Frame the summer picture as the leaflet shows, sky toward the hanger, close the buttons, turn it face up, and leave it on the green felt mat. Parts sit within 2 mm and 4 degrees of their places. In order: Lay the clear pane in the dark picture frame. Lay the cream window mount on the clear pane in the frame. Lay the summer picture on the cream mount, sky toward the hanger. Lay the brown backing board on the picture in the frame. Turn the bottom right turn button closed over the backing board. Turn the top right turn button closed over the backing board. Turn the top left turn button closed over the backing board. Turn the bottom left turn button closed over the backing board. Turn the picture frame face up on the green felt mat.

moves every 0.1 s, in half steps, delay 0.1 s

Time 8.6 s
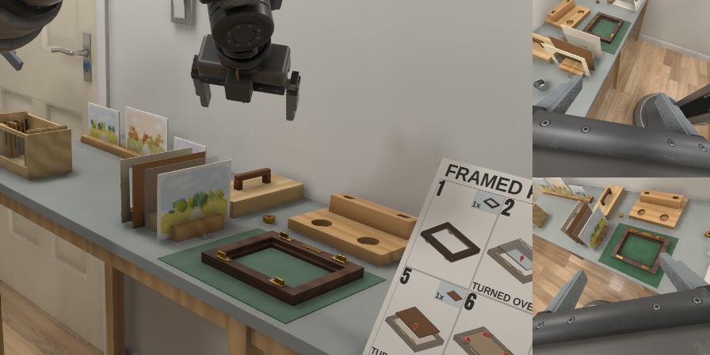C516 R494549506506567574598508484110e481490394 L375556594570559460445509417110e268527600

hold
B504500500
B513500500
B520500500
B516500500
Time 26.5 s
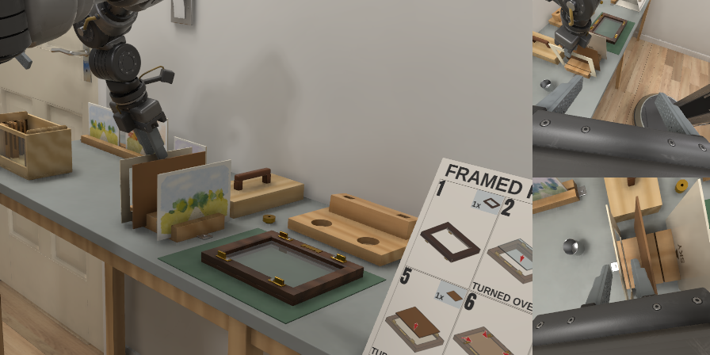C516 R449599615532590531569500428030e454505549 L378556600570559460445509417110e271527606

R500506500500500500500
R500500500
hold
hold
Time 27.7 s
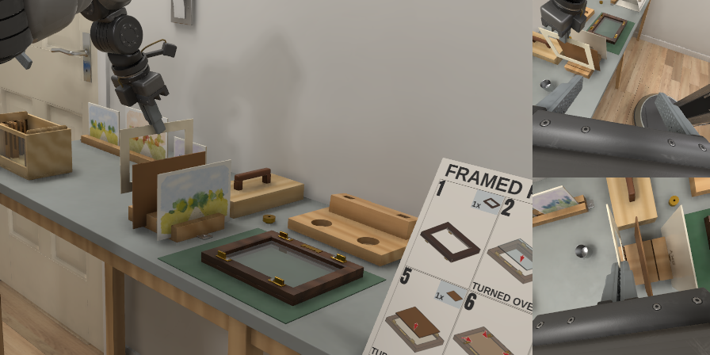C516 R449578615532589532569501428002e455491545 L378556600570559460445509417110e271527606

R531390468504516501500e520424463
R560424441509530501500e545438450
R584458416512542500500e558446440
R599486400513548502500e571464436
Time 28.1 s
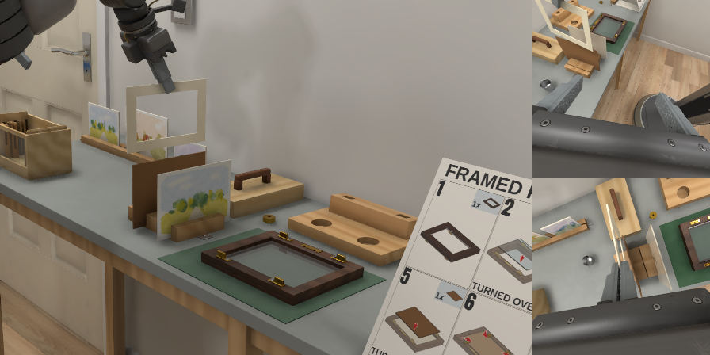C516 R459562605537588531555505417002e463479536 L377556600570559460445509417110e271527606

R603496395513550502500e573472433
R604500393515550503500e564472432
R603502395515550503500e562478431
R599508397515550503500e563494434
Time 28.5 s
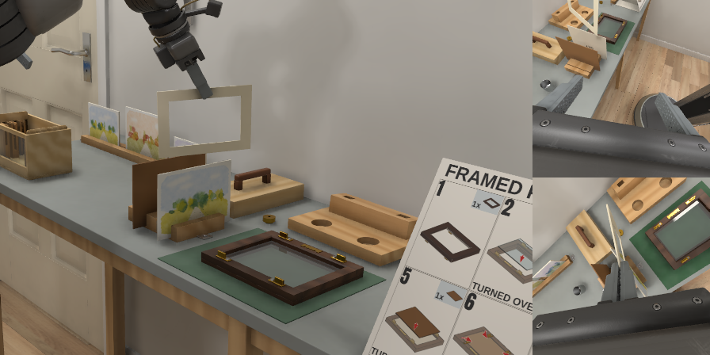C516 R477561587545585527529514405002e474474526 L378556600570559460445509417110e271527606

R596522401513552502500e563512441
R589548408514552500500e559532455
R583572414514552500500e554546466
R577588419516550501500
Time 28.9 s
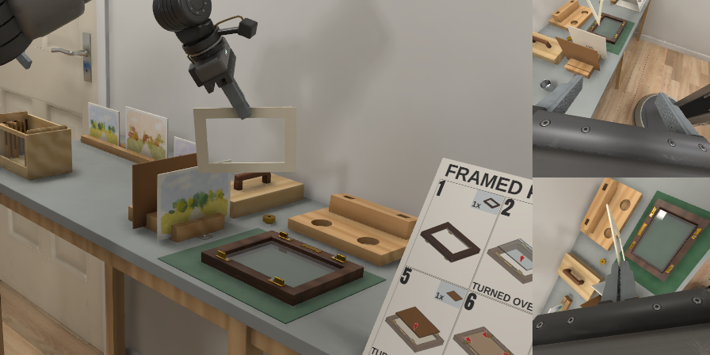C516 R497569566552584517490526404002e488478513 L378556600570559460445509417110e271527606

R574594424515550503500
R567592427515548503500
R558584438513546502500
R537564458512538500500
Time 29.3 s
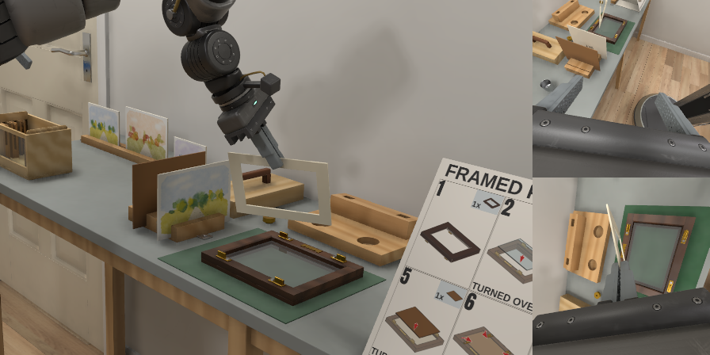C516 R509585553555583509463534413002e496488508 L378556600570559460445509417110e271527606

R520542477507528500500
R505518492504514501500
hold
hold
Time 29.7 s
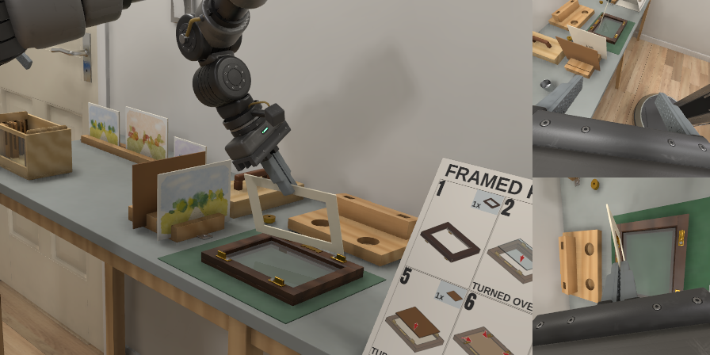C516 R513593548556583504449538423002e498496508 L378556600570559460445509417110e271527606

hold
hold
R499510502
R499522502
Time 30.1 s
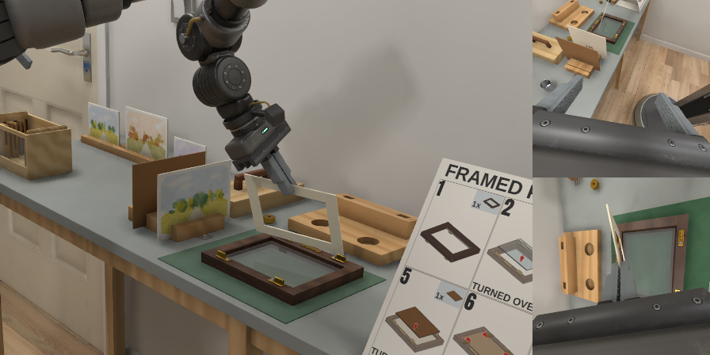C516 R513593548555583504449538423002e499496507 L378556600570559460445509417110e271527606

R500528500
R502526501
R501522506500506500500
R502514511500512500500
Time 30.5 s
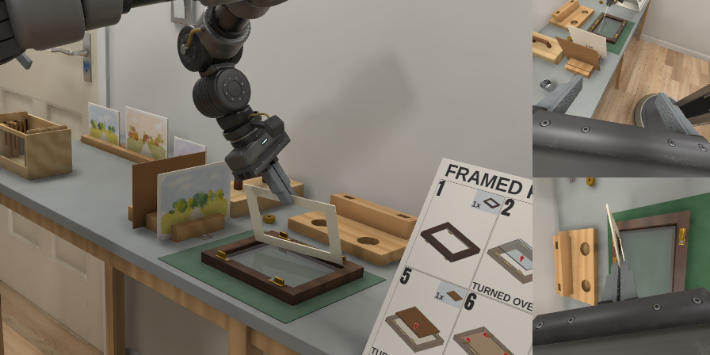C516 R513599549556583503448538423002e498500509 L378556600570559460445509417110e271527606

R505508518500522500500
R509502523501526498500
R509500523500526500500
R507500519500520500500
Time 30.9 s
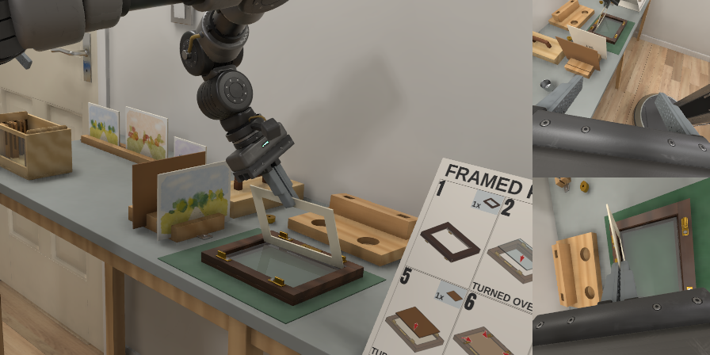C516 R514600552556583495438538431002e496502514 L378556600570559460445509417110e271527606

R505500511503512499500
hold
hold
hold
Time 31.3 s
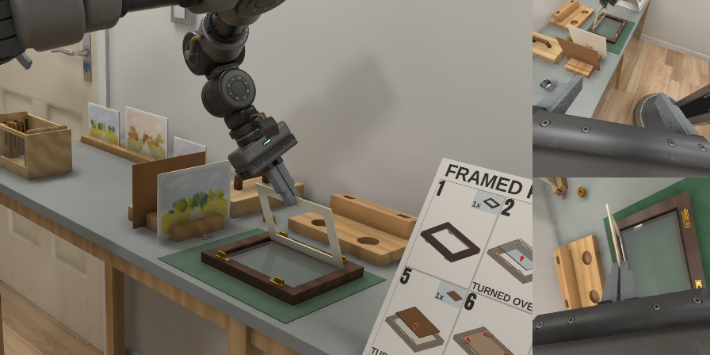C516 R515600554555583492433538436002e494503518 L378556600570559460445509417110e271527606

hold
R501500503498500499540
hold
R500500500
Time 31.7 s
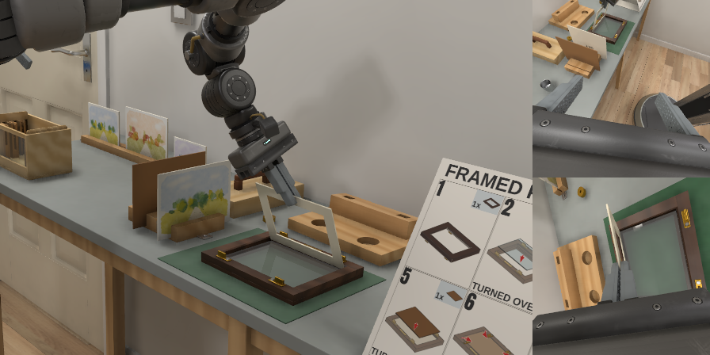C516 R515600554555583491433537436004e493503518 L378556600570559460445509417110e271527606

hold
hold
hold
hold
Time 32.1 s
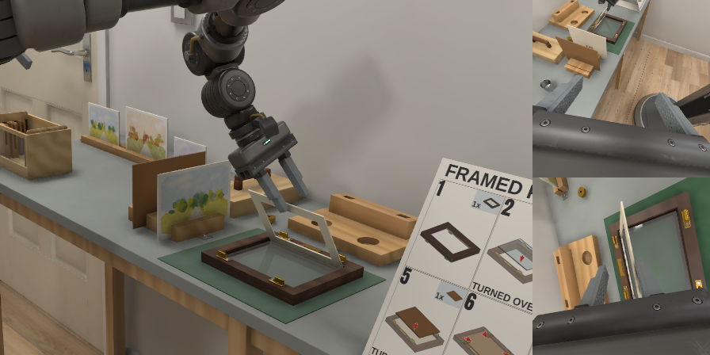C516 R515600554555583491433538436042e493503518 L378556600570559460445509417110e271527606

hold
R494504494
R484514485
R473526472
R464538467
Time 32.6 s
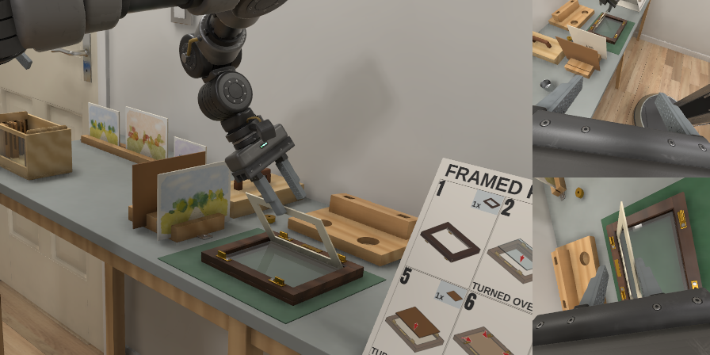C516 R513601552555583491433538436042e493504518 L378556600570559460445509417110e271527606

R461548465
R464556467
R473556472
R480552480
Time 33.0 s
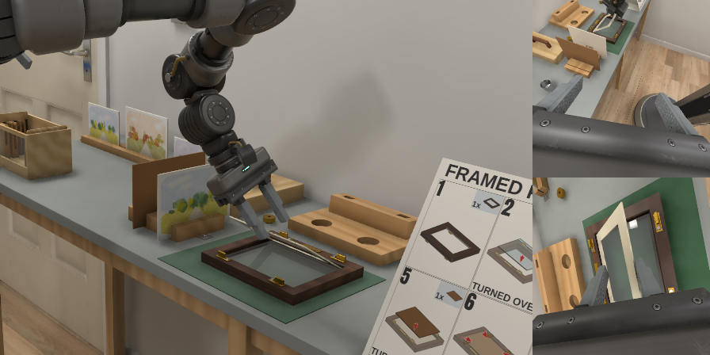C516 R506612545556583491433538436042e493512519 L378556600570559460445509417110e271527606

R485542486
R489534491e493522510
R491522492
R489512491
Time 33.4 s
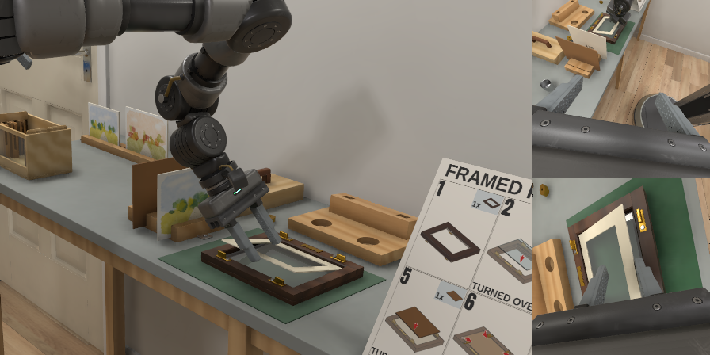C516 R503619543556583491433538436042e492517521 L378556600570559460445509417110e271527606

R489502491
R489500491
R494498494
R498500496
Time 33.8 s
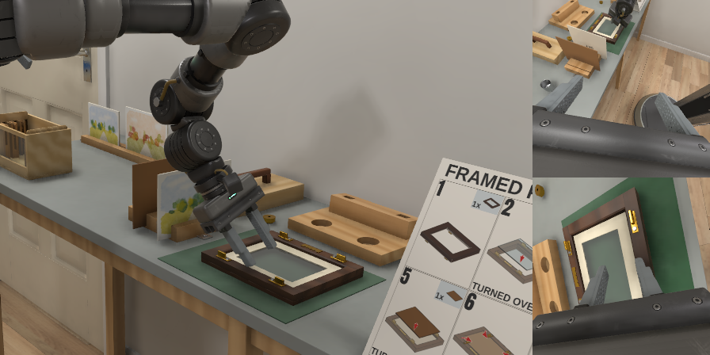C516 R501620541555583491433538436042e492517521 L378556600570559460445509417110e271527606

hold
hold
R499490502499494502488
R497478505497484501500
R492458512493470500500
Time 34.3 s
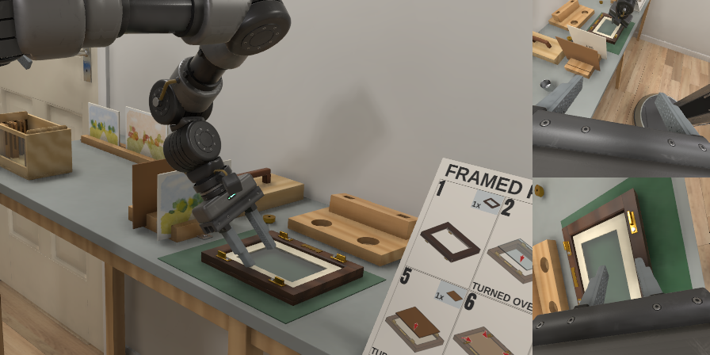C516 R501619541555583492434537435041e492517521 L378556600570559460445509417110e271527606

R491442518488460500500
R486428524486452500500
R480420530484448502500e500430488
R477416535484446502500e496424488
